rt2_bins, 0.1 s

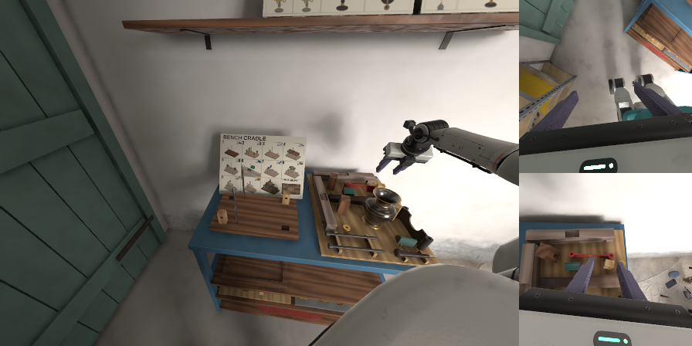R 359 -840 184, 32 -40 -86, -76 -65 2, 53. L 299 230 348, 0 0 -100, 0 -100 0, 128. Base. Head -33 35. Camera 143 -48 601, 69 -45 -58, -54 -84 0

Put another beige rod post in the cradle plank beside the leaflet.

0 127 126 119 128 128 126 150 128 128 128 128 128 128 0 128 128 128 128 128
